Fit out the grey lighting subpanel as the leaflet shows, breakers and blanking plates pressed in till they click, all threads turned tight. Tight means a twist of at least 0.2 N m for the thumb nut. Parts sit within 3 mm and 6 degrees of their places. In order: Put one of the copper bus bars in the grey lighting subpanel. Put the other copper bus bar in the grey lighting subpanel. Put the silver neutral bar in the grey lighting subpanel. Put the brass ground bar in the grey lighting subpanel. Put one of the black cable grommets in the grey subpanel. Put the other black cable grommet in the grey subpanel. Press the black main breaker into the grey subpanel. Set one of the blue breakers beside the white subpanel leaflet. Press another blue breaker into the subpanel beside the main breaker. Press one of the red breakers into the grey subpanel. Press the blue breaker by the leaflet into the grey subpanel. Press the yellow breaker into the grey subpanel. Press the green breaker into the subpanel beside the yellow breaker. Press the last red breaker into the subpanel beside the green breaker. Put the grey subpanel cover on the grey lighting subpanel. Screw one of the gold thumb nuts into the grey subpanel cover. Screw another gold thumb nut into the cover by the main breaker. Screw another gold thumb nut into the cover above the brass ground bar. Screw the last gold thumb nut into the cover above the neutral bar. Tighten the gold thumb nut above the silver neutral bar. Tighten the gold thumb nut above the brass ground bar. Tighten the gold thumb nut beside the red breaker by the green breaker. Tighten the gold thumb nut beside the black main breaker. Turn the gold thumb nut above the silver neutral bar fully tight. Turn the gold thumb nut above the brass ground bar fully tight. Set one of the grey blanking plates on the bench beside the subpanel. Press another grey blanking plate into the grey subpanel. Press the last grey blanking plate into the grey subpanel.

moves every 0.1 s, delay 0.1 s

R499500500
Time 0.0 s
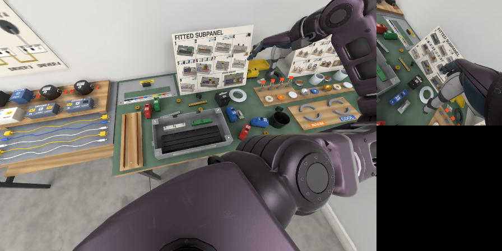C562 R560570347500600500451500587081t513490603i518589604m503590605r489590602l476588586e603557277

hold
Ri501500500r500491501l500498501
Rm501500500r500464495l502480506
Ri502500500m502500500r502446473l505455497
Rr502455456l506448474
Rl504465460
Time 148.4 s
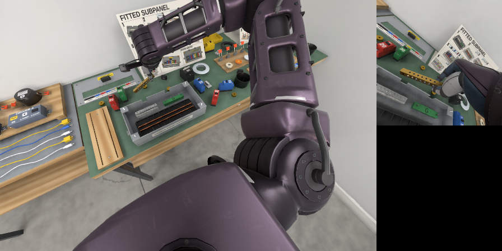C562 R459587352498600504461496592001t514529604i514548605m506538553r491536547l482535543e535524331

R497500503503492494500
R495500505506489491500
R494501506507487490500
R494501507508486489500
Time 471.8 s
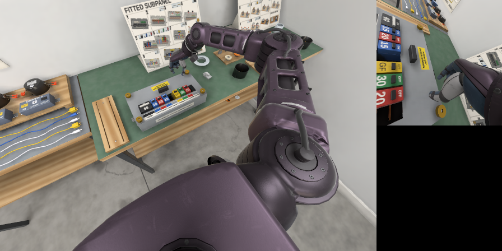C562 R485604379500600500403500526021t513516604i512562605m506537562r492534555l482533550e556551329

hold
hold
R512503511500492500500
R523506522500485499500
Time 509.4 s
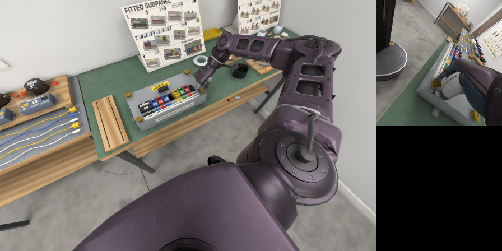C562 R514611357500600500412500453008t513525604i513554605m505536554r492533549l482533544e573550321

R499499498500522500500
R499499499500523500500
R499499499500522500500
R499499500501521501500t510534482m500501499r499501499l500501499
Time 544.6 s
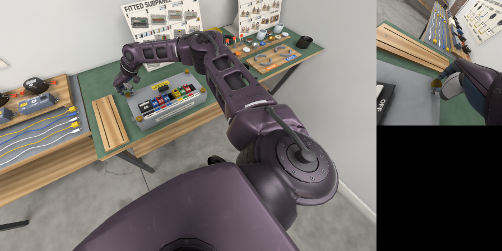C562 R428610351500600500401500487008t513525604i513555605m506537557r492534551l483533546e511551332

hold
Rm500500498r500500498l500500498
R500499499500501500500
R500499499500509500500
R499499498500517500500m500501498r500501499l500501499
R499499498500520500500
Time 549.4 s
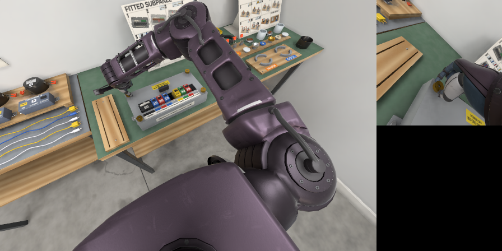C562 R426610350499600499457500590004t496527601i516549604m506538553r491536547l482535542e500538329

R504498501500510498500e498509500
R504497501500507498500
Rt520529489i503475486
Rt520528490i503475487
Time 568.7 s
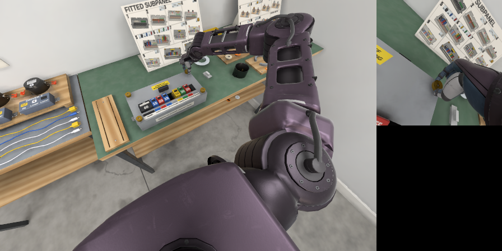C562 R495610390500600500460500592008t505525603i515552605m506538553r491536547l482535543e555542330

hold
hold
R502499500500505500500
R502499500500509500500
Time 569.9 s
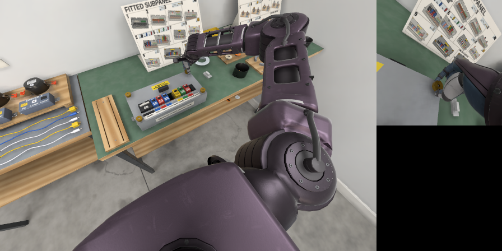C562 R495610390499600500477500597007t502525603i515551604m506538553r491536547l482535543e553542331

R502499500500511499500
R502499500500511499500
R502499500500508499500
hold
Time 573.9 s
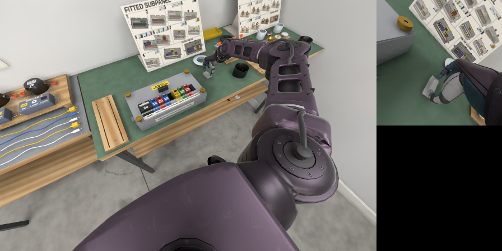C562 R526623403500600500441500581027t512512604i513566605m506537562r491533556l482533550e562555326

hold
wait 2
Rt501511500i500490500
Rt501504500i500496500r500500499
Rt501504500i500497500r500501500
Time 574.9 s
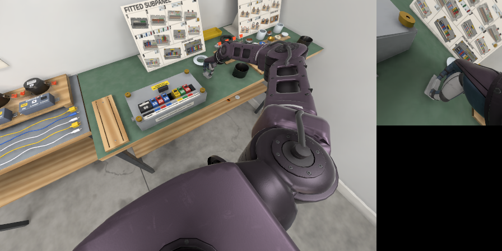C562 R526624403500600500441500581015t513519604i513558606m506537562r491534556l482533550e562555327

Rt500505499i500494499m500500499r500500499l500500499
Rt501506499i501493498m500500497r500500497l501500498
Rt501507499i501492498
Rm500500497l501500498
Rt500507499m500500497r500500498l500500498
R500493498r500500498l500500498
R500482499m500500497r500500498l500500498e504488499
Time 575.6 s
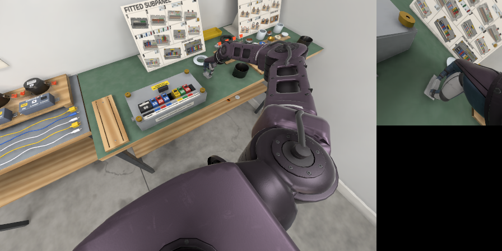C562 R526624403500600500441500581015t513520604i513556605m506537558r492534552l482533547e563555327

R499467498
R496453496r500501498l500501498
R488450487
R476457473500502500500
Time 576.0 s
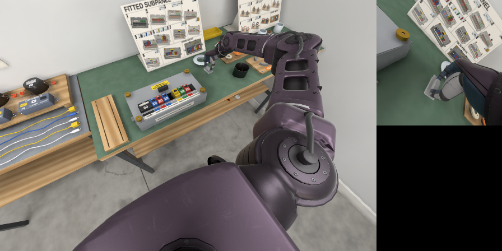C562 R525609402500600501441499581014t513520605i513556605m506537555r492535550l482534545e567546325

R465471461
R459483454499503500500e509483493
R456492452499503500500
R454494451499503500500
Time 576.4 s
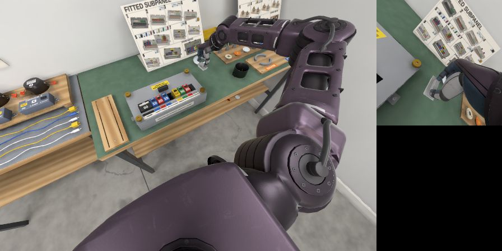C562 R511599387500600500444500583013t513521604i513555605m506537555r492535549l482534544e571539322

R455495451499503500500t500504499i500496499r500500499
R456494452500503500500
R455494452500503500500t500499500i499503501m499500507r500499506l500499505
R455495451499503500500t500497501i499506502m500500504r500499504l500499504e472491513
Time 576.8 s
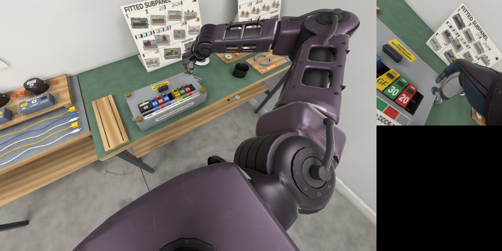C562 R493597368501600501447500585004t513527603i513549603m506537555r492535549l482534544e566537325

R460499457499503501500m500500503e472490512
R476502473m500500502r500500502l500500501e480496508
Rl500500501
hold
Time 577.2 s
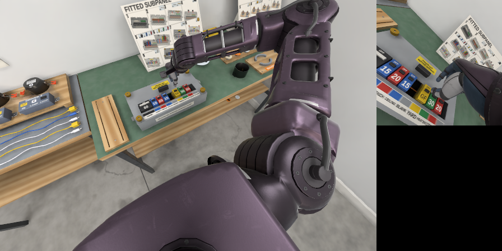C562 R481597354500600500450500587009t513524604i513555605m505536560r492534554l482533548e558535328

R501499499500500500500t500497500i500502500m500500502r500500501l501500501
R506499506500499500500t500489500i500510500m500500501
R514500516500498500500
R526502528500497500500
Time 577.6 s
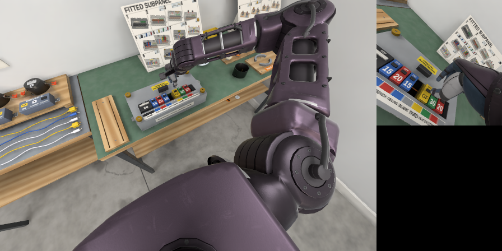C562 R482597356500600500450500586017t513519604i513560606m505536562r492534555l482533550e561536327

R534502536500496500500
R537502540500495500500
R538501541500495500500e518503490
R538501541501495500500e512502493
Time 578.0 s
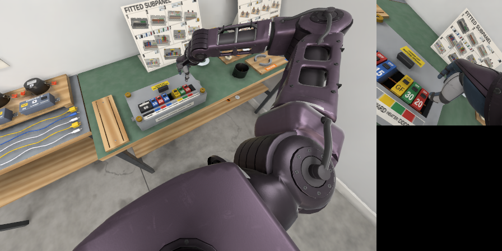C562 R495598370500600499445500583025t513513604i513565606m505536562r492534555l482533550e569538323

R538501541501495500500e507502496
R537502540501495500500
R535501539501496500500
R529501532501496499500
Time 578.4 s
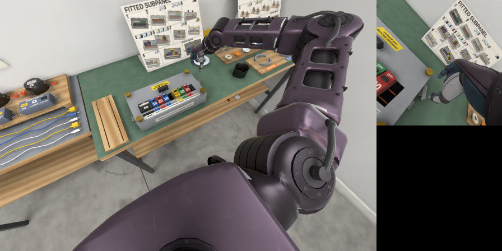C562 R511599387499600500439500579026t513513604i513565605m505536562r492534555l482533550e571540322

R522501523500497499500
R512500512
hold
R500499500
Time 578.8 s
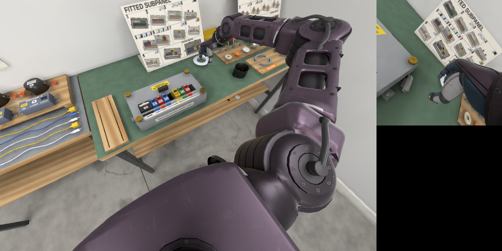C562 R519599396500600499437500577026t513513604i513565605m505536562r492534555l482533550e569542323

R499500499501500500500
hold
hold
hold
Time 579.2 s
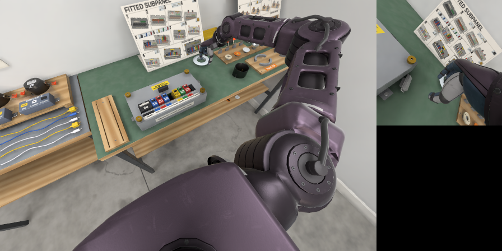C562 R519599396500600500437500577026t513513604i513565605m505536562r492534555l482533550e569542323

R487500495t500493501i500508500
R472501491500499500500
R457502488499499501500t500494500
R450502486499499501500e477492511
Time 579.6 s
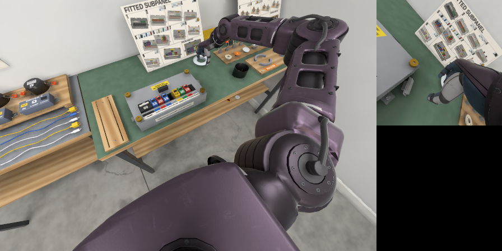C562 R512600394499600500436500577034t513507605i512572606m505536562r492534555l482533550e565541325

R447503485499499501500
R445502485t500499500
R445503484499499501500
R445503484
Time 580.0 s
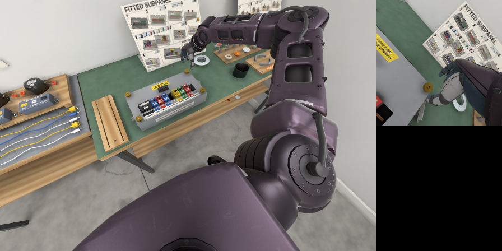C562 R491601389498600498435500576037t512506604i513573606m505536562r492534555l482533550e553538330

R448503485500499501500e465496509
R451503486500499501500
R461502489
R473501491499500501500
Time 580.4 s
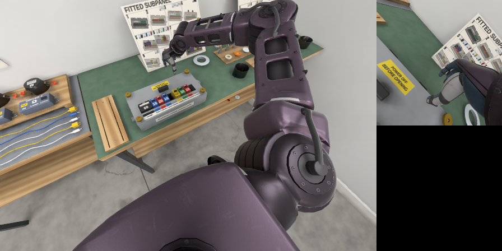C562 R470603384497600498434500575037t512505605i513573606m505536562r492534555l482533550e540538334

R486499495
R495499497
hold
hold
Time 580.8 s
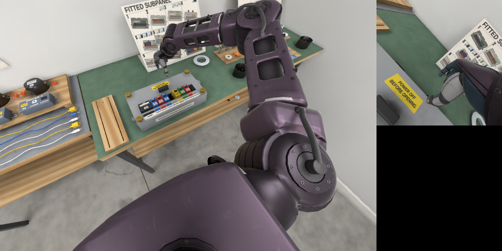C562 R465603382497600497434500575037t512505605i513573606m505536562r492534555l482533550e537538334

B500499500
B499494502
B498487504
B497480506
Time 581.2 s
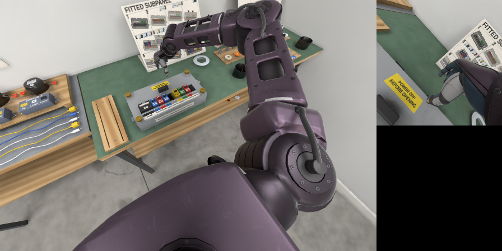C562 R466603382497600497434500575037t512505605i513573606m505536562r492534555l482533550e539538334

B497474508
B496468510
B495462512
B494457513
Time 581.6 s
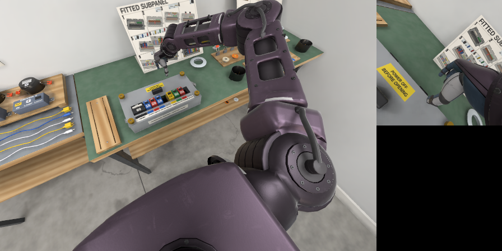C562 R466603382497600497434500575037t512505605i513573606m505536562r492534555l482533550e538538334

B494451514
B494447516
B493443517
B493439519
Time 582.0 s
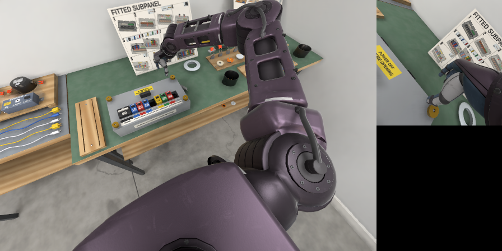C562 R466603382497600497434500575037t512505605i513573606m505536562r492534555l482533550e538538334

B492437519
B492435520
B492435520
B492434520
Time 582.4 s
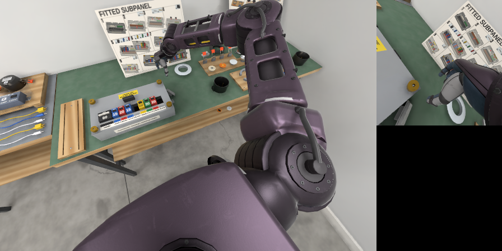C562 R465603382496600497434500575037t512505605i513573606m505536562r492534555l482533550e537538334

B492433520
B492434520
B493436520
B493439519
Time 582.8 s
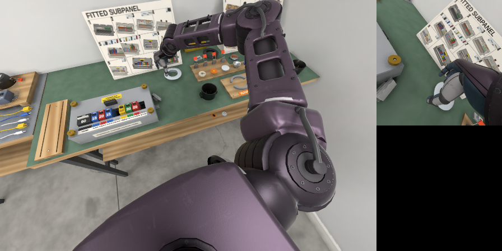C562 R465603382496600497434500575037t512505605i513573606m505536562r492534555l482533550e537538334

B493441518
B493445516
B493449515
B494454514
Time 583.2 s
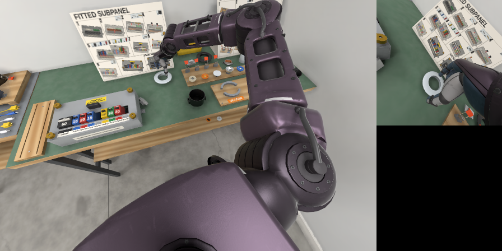C562 R465603382496600497434500575037t512505605i513573606m505536562r492534555l482533550e537538334

B495459513
B496465511
B496471509
B497477507
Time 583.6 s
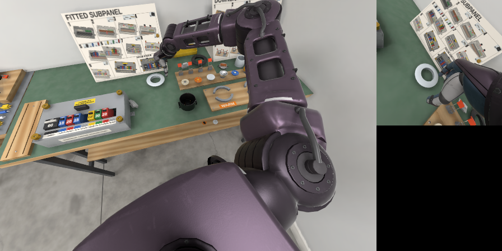C562 R465603382496600497434500575037t512505605i513573606m505536562r492534555l482533550e537538334

B498484504
B499491503
hold
hold
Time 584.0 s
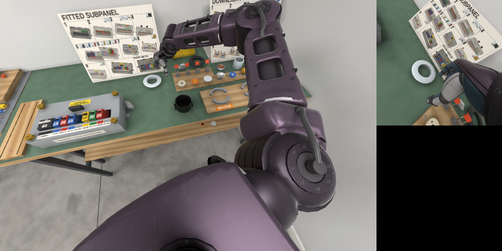C562 R465603382496600497434500575037t512505605i513573606m505536562r492534555l482533550e537538334

hold
hold
hold
hold
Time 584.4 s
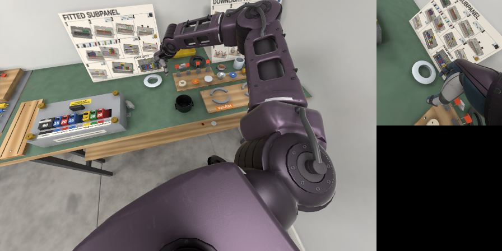C562 R465603382496600497434500575037t512505605i513573606m505536562r492534555l482533550e537538334

hold
R487501488
R474503477
R461504467500499501500
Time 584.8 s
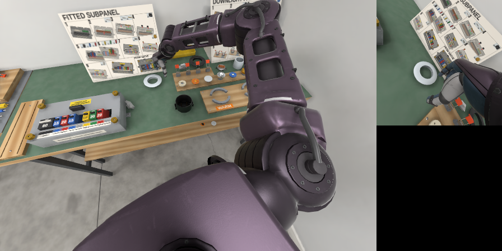C562 R460604378496600497434500575037t512505605i513573606m505536562r492534555l482533550e535538334

R455505462499499501500e469500501
R452506459e465499499
R452506459499500501500e462502498
R452506459e461504496
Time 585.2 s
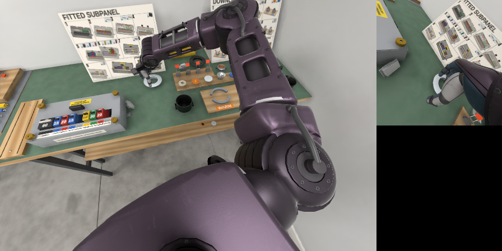C562 R442606363495600495434500575037t512505605i513573606m505536562r492534555l482533550e521538334

R454507460499499501500e460506494
R462513467e466509493
R472519476
R486520488500500501500
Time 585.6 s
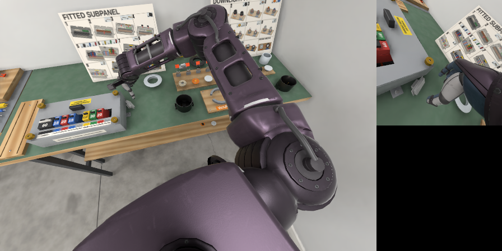C562 R427611351495600494433501574037t512505605i513573606m505536562r492534555l482533550e508541332

R495516494
R500509498
hold
hold
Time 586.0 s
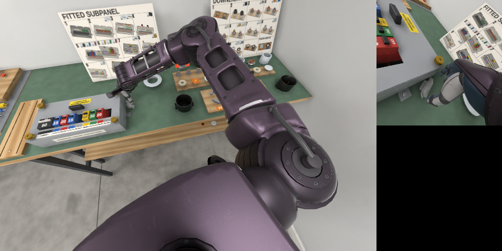C562 R425615349494600494433500574037t512505605i513573606m505536562r492534555l482533550e506544332

hold
hold
R500507499
R499515499501500501500
R498517499
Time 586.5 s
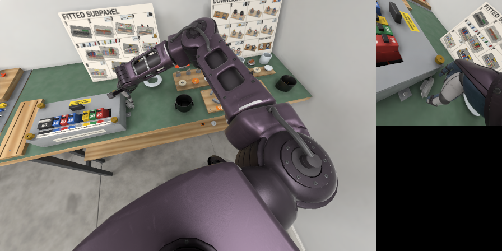C562 R425618349493600494433500574037t512505605i513573606m505536562r492534555l482533550e506546332

R498514499
R499511498
R499509497
R499505498
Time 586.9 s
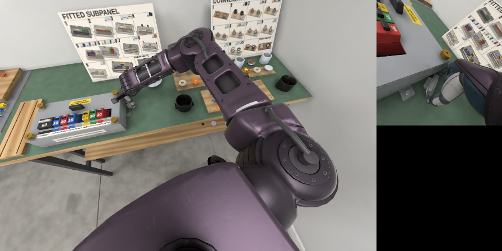C562 R425623349493600495433499574037t512505605i513573606m505536562r492534555l482533550e505550331

hold
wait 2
Rt500511500i500489500
Rt500504500i500497500
Ri500498500
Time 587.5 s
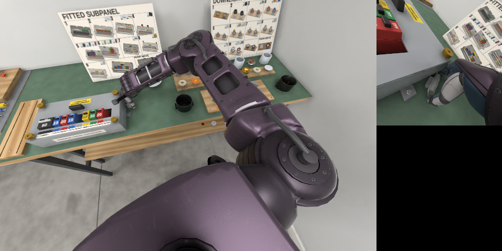C562 R425624349493600495433499574031t512509605i512568606m505536562r492534555l482533550e505551331

Ri500499500
Rt501504499i501492499m500500499r500500499
Rt501508499i501489499m500500497r500500497l500500498
Rt500501500i500499500m500500501r500500501l500500501
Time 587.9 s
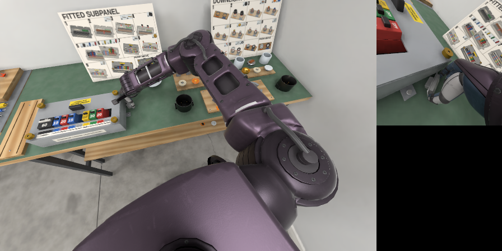C562 R425624349493600495433499574028t513511604i513565605m505536561r492534554l482533549e505551331

Rt500504500i500497500m500500501r500500501l500500501
Rt500509499i500492499m500500499r500500499l500500499
hold
Rt500509499i501491499m500500497
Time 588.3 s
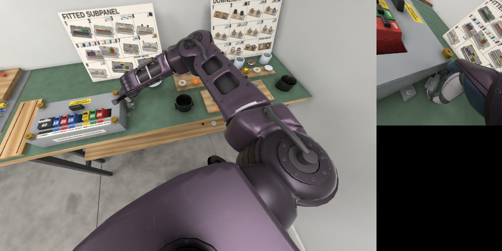C562 R425624349493600495433499574027t513512604i512565605m505536560r492534554l482533548e505551331

Ri501490499m500500497r500500498l501500498
Rr500500498
Rm500500497r500500498l501500498
hold
Rt500509499m500500497r500500498l500500498
R501497500499501501500t500506500i501494499
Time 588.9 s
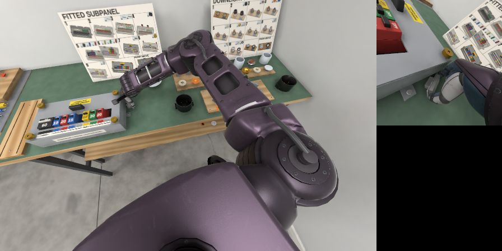C562 R425624349493600495433499574027t513512604i512565605m505536556r492534551l483533546e505551331

R503493502499502502500t500505500i501495499m500501499r500501499l500501499
R506490506497505504500m500500501l500501500
R509491511494509506500m500500502l500501501e515496504
R509493515492513509500r499501501e516499504
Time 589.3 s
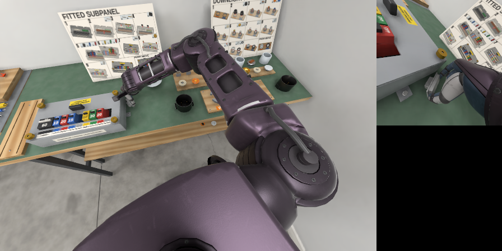C562 R427621352487599491439499579028t512511605i513565605m505537556r492534550l482534545e509550332

R507494516492514510500t500507500i500494500e516504503
R504496516493514511500t500508499e513510503
R500497517494514511500i501492499m500500499r500500499l500500499
R496499516494514512500t500509499i501491499
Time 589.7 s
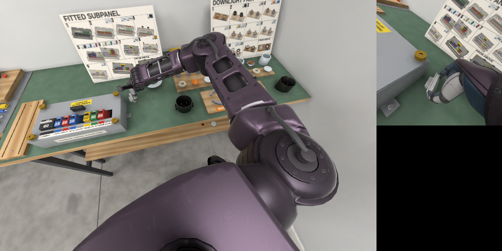C562 R428620359470594485455500589027t512512605i512565606m505537556r491535550l482534545e513553333

R492498517495514513500t501506499i501493499
R490501517496514513500i500495500
R488501516496514513500t501506500m500500501r500500501l500500501
R487502516497514513500t500506500
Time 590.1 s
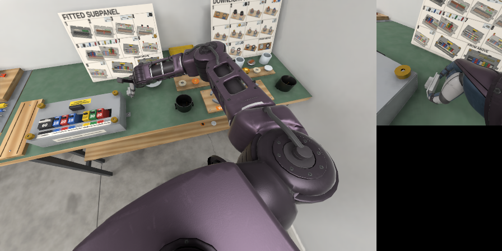C562 R424619366451586486473500596027t513512604i512565606m505537556r492535550l482534545e513560332

R488502516498514513500t500506500i501493499
R488502516498514513500t500507499i501492498
R488502516499514514500t500508499i501491498m500500499r500501499l501500499
R489502514500513513500t500510499r500501498
